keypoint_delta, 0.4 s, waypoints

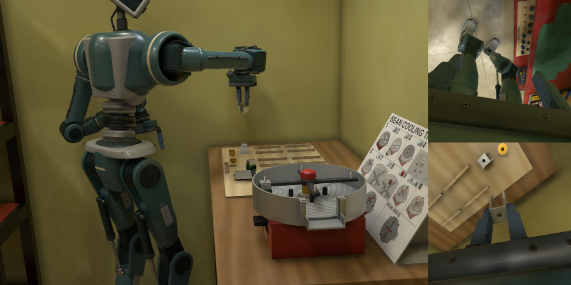R 109 338 2050, 0 100 0, -90 0 43, 23. L -304 512 2013, 18 97 -16, 94 -22 -28, 110. Base. Camera 549, -1 24 97, 100 5 0

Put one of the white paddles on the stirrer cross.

R500471500489499504510499494 L500500499500499502500500502 B500500500
